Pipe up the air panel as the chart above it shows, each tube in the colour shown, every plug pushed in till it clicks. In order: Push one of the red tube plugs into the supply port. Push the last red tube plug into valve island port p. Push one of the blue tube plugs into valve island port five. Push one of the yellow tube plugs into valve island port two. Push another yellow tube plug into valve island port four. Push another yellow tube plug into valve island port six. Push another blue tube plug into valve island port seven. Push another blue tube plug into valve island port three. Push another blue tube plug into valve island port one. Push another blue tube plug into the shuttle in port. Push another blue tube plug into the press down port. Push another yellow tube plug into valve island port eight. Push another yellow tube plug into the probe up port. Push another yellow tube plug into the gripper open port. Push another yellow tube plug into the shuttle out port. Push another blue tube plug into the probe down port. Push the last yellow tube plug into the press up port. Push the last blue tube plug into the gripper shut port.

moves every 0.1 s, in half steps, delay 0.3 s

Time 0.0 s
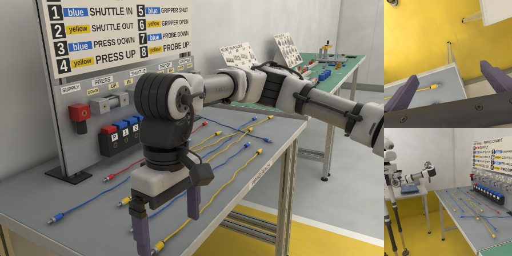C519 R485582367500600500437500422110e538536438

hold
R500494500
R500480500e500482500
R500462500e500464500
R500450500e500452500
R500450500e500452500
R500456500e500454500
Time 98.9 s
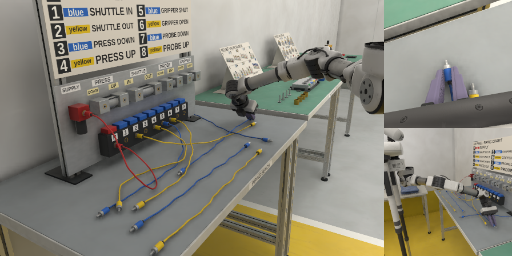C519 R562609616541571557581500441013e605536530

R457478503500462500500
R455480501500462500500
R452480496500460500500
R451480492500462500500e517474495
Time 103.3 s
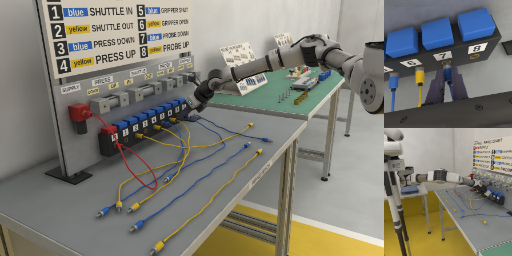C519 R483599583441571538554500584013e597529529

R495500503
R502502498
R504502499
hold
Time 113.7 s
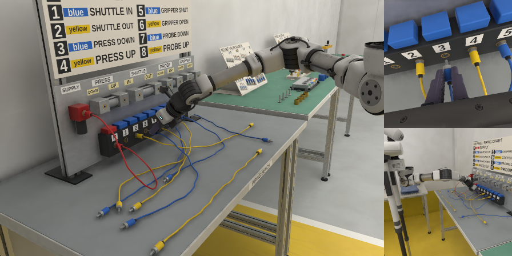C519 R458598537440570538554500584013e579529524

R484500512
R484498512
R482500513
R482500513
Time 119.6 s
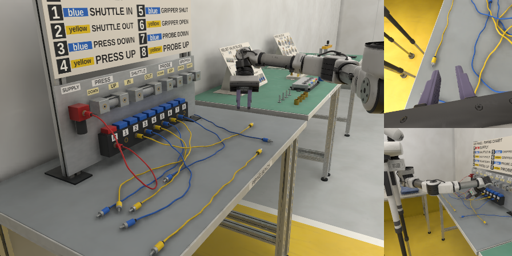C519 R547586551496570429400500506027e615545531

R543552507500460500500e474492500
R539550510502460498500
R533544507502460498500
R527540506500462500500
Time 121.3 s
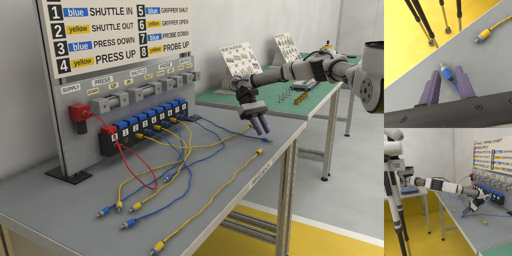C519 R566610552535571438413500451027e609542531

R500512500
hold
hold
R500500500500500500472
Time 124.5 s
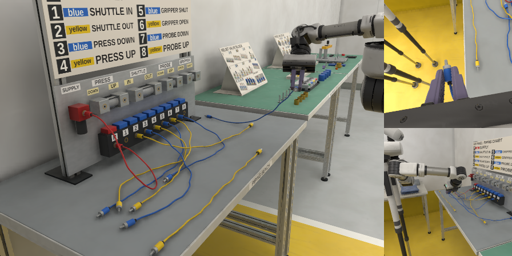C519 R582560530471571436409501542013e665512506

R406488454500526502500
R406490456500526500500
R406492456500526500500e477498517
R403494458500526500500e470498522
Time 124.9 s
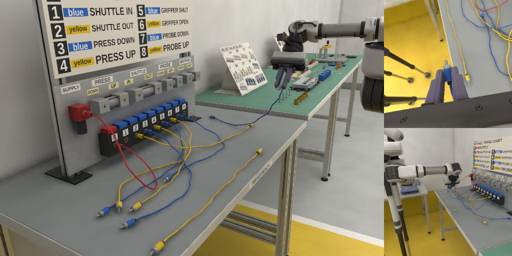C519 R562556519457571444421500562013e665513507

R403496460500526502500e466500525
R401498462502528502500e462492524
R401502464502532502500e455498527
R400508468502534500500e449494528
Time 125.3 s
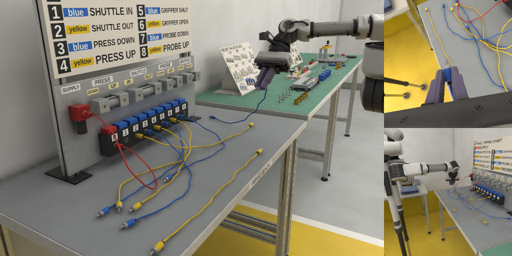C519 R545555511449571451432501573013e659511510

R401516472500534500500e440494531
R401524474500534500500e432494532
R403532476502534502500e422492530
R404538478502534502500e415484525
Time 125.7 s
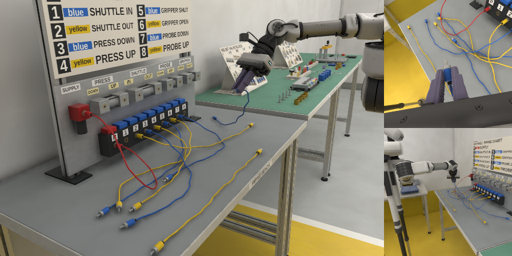C519 R525556504439571464450501586013e649510516

R406542481502534500500e405476521
R407546485502534500500e398482518
R406548491502534500500e393502521
R407552499502536500500e394542529
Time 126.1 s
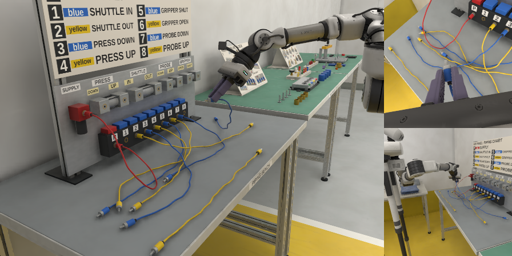C519 R506562499432571479471501596013e632508521

R410552508502538500500e392564529
R412556516502540500500
R418556521502540500500
R423558524502540500500
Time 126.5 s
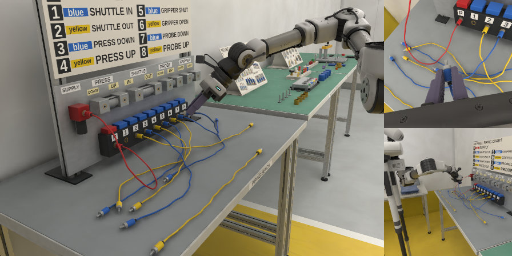C519 R488572497430571496495501600013e611514526

R429560527502540500500
R428562529502540500500
R428562533502540500500
R428558535502536498500
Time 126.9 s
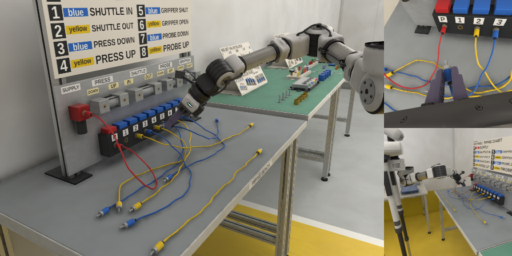C519 R471583501431571515522501598013e591524527

R427550539504532499500e410538467
R433536538504522501500e430526470
R444522535502514500500
R459510530
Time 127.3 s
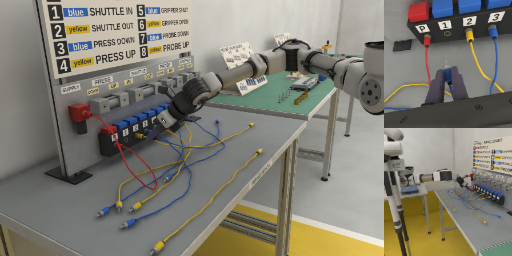C519 R457594507437571532546501589013e573534522

R470504522
R482500511
R493500505
hold
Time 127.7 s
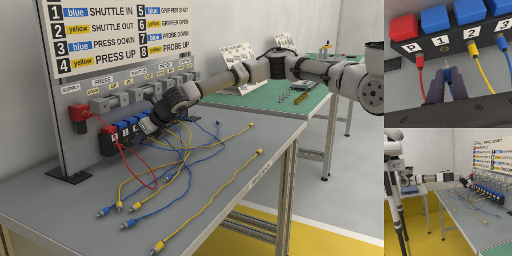C519 R446599513440571538554501584013e565537518

hold
hold
hold
hold
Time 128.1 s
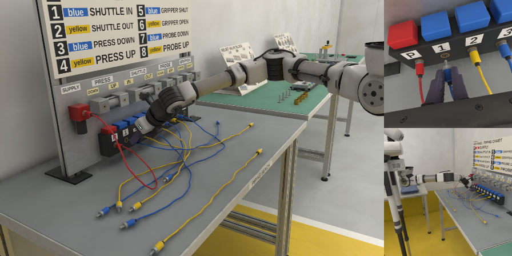C519 R445598515440571538554500584013e564537518

hold
R495500503
R489502506
R487502508
R484500510
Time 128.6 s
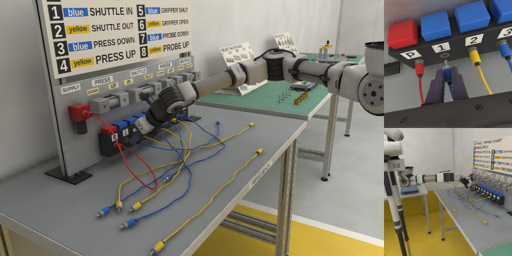C519 R445599515440571538554500584013e564538518

R484500510
R484500512
R482500511
R482500511
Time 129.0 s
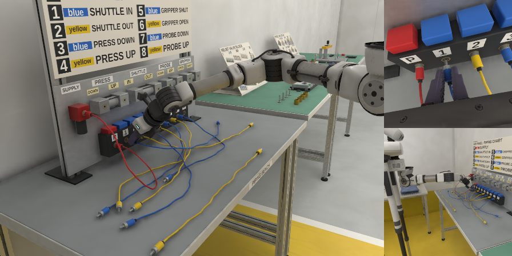C519 R442599516440571538554500584013e562538516

R484500510
hold
R496500501
R502500498
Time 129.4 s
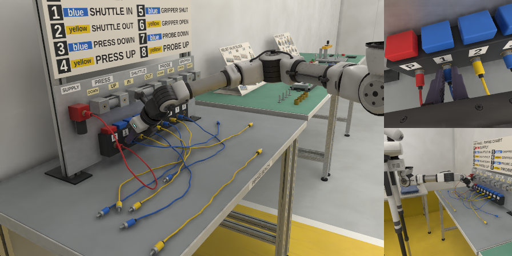C519 R440599518441572538554500584013e560539515

R505500497
hold
hold
R502500498500500500514
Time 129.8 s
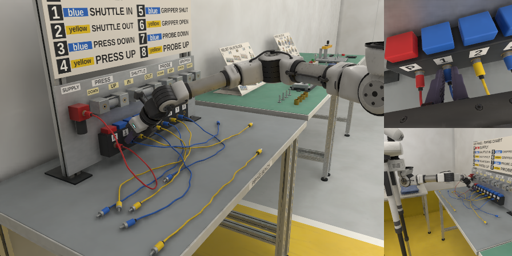C519 R440599518440571538554500584013e561539516

R502500498500500500508
hold
hold
hold
hold
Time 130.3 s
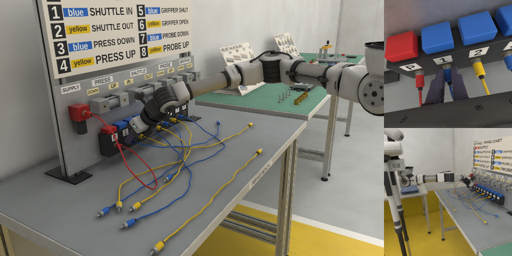C519 R440599518440570538554500584017e561539516

hold
hold
hold
hold
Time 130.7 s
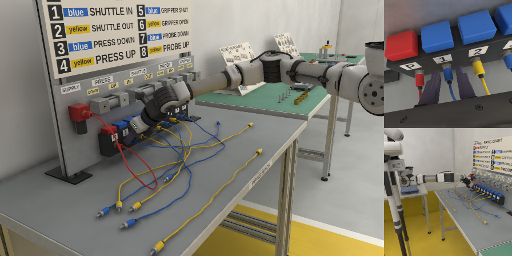C519 R440599517440571538554500584021e561539516

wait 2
R511486494
R522470487
R543454497500506500500
R559448514500512500500e542454519
R571456540500520500500e551460522
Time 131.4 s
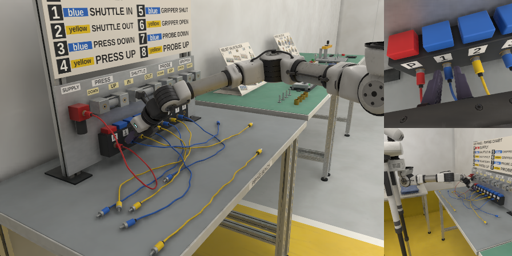C519 R443596516440570538554500584021e563537517

R575470561500524498500e555472523
R575484575500526498500e557486523
R572492579500526500500e552484518
R570498580500526500500e550488516
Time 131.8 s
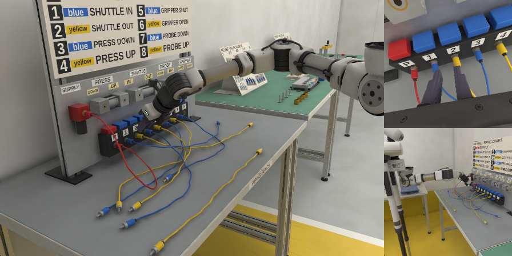C519 R458587525446570546565500576021e573530522

R570502582500526500500
R570506582500526498500
R570508582500528500500
R568510582500528500500
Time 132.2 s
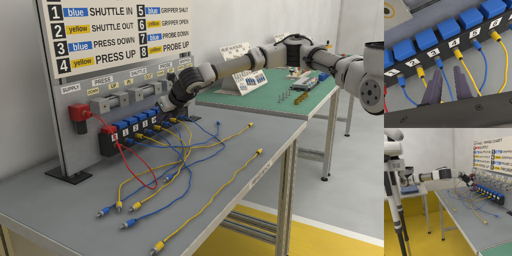C519 R470586539454570554576500565021e584528525

R568512582500526500500
R568514582500526498500
R568516582500526498500e536500506
R568516582500526500500
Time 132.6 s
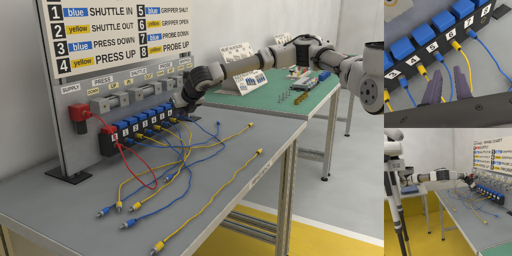C519 R486589558466570563588500547021e592529528

R568518582500526500500
R568522580500526500500
R566524580500526500500
R568524580500526500500
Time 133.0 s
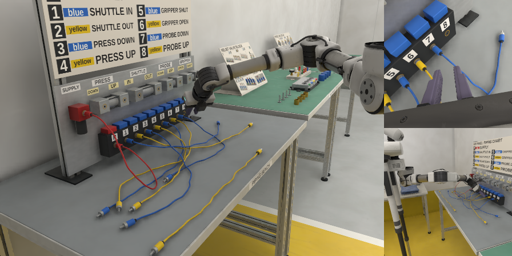C519 R498592573477571567595500532021e599530529

R566524578500526500500
R565528575500526500500
R563532571500526500500
R557532562500526500500
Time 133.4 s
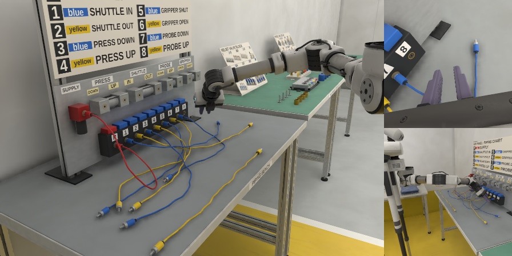C519 R511597589490571570599500515021e603534530

R547530550500526500500
R529530531500518500500
R516532515500512498500
R507520505
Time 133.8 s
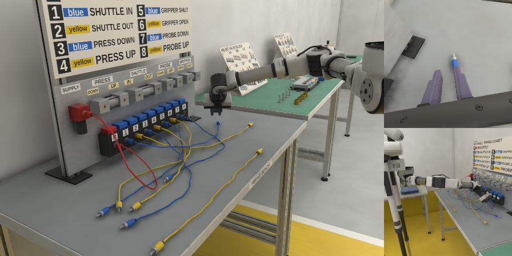C519 R523603602503571570600500496021e603539530

R502506502
hold
R498500500
hold
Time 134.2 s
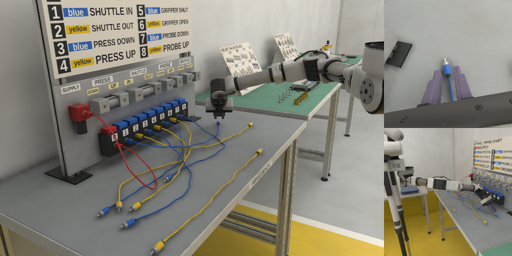C519 R525607604507571570600499491021e602541530

R497506506
R497516518500498500500
R496526526500494500500
R496532524500492502500
R499530516
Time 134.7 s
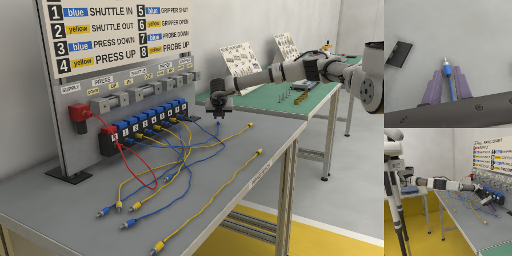C519 R525608605507571570600499491021e601542530

R501526508e498508498
R500518502500498500500
hold
hold
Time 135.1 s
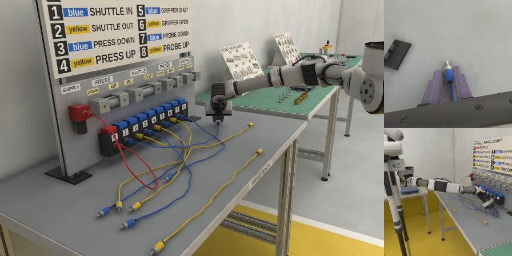C519 R524614609504571570600500495021e600546530

hold
R500500500500500500478
hold
hold
hold
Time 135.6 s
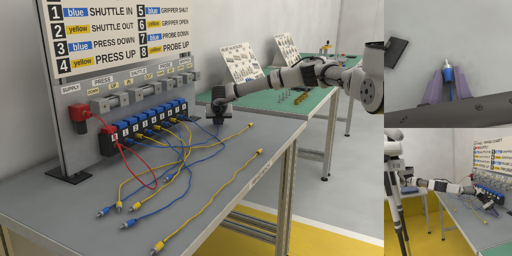C519 R524615609503571570600500496021e599546530

hold
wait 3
R500480500
R500458498
R500432486500498500500
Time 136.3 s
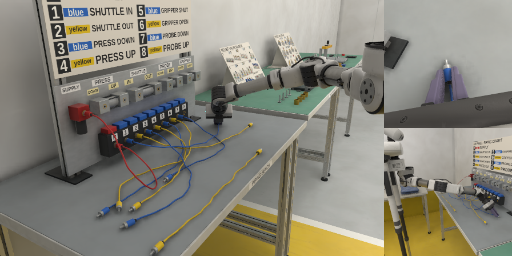C519 R524616609503571570600500496013e599546530

R499422469500496500500
R497416455500494500500
R495418444500492500500
R488420437500488498500
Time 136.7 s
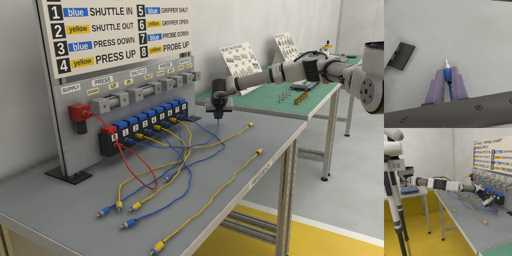C519 R524604606502571570600500497013e603539530

R482424434500486500500
R472428433500484500500
R468432432500484500500
R463432429500482500500
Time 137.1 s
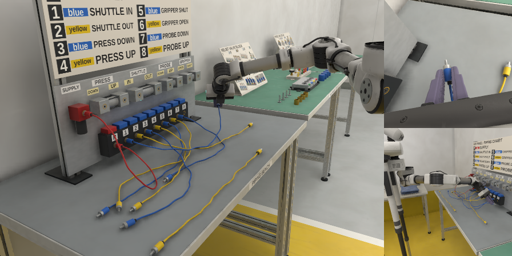C519 R522587594497571571600500505013e609528530

R461436429498478500500e502456490
R457440428498476500500e498458489
R455446426500476500500
R452452421500474500500
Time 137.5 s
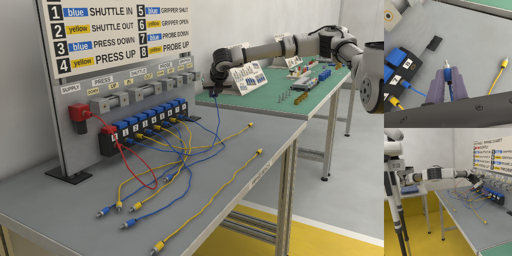C519 R515574580487571570598500518013e611520528

R450456421500472500500
R446466418498470500500
R444476418500468500500
R438488417500466500500
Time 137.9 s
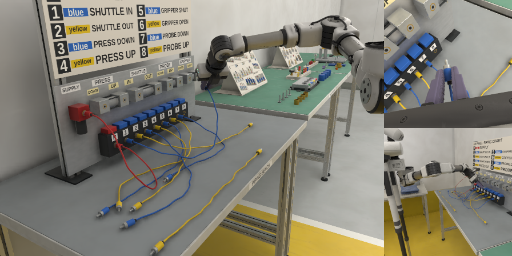C519 R506564564475571566594500535013e610513526

R434496420500466500500
R427504425500466500500
R422508433500464500500
R417510440500464500500
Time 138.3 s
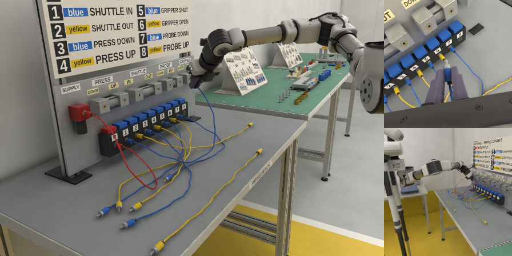C519 R494560547461571559583500556013e605513526

R414510446498466500500e448514498
R410510455498468502500e442516495
R412510466500472502500
R423508486500478500500
